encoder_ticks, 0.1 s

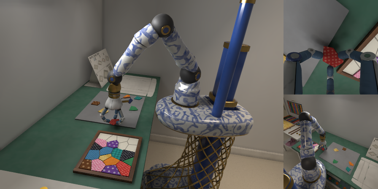R joints -33 40 -29 116 35 33 -96, 464 68 39, -1 1 -100, 25 97 0, 41, tips 0 -30 133, 25 14 133, -24 12 132. Torso joints 548. Base. Camera 458 964 594, -14 -91 -40, -99 11 9
1675,2500,1723,3370,2447,2422,957,41,0,-30,133,25,14,133,-24,12,132,548,0,0,2048

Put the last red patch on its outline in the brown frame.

1583,2506,1738,3369,2449,2416,1013,26,0,-28,132,19,11,130,-19,12,130,548,0,0,2048
